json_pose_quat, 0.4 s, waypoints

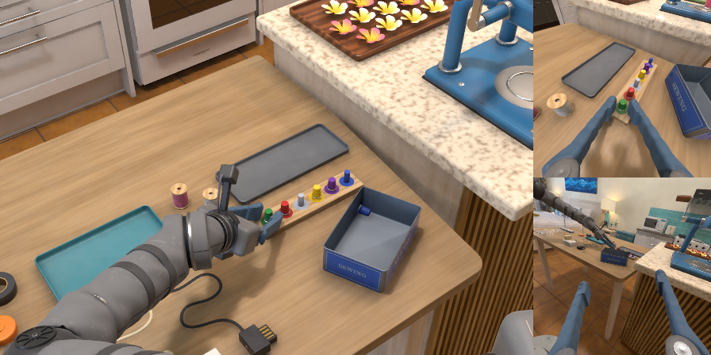R 400 -249 146, 53 83 -18, 82 -45 34, 124. L 654 287 35, 67 -50 -56, -61 -79 -2, 23. Camera -195 350 935, 72 -6 -69, -10 -99 -2
{"right": {"position": [0.400, -0.249, 0.146], "rotation": [0.203, -0.597, -0.483, -0.607], "gripper": 0.124}, "left": {"position": [0.654, 0.287, 0.035], "rotation": [0.142, 0.833, -0.289, 0.449], "gripper": 0.023}}

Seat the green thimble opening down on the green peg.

{"left": {"position": [0.651, 0.274, 0.062], "rotation": [0.121, 0.853, -0.298, 0.411]}}
